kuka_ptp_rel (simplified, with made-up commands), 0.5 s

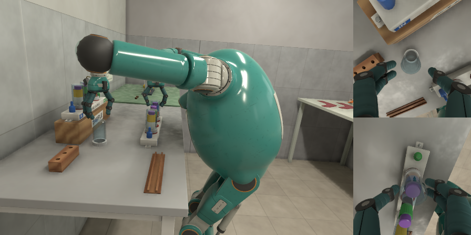R joints 104 64 -71 131 -82 87 60, 354 -121 123, 0 0 -100, -86 -50 0, 52, tips 0 -35 145, 12 35 147, -12 34 146. L joints 102 69 -72 109 -82 89 -47, 472 196 131, 0 0 -100, -33 -94 0, 66, tips 0 42 145, 12 -41 147, -12 -41 146. Torso joints 435. Base. Camera -35 958 386, 23 -93 -28, -96 -26 7

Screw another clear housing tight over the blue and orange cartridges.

R: PTP_REL {A1 -1.33, A2 -0.77, A3 1.58, A4 0.01, A5 -0.18, A6 1.38, A7 -58.41}
R: GRIP(53.8)
R: SET_thumb({thumb_x 0.0, thumb_y -1.0, thumb_z 1.0})
R: SET_middle({middle_x 0.0, middle_y 1.5, middle_z 0.0})
L: PTP_REL {A1 -0.06, A2 -0.04, A3 -0.04, A4 -0.03, A5 -0.03, A6 -0.04, A7 -0.02}
L: GRIP(67.0)
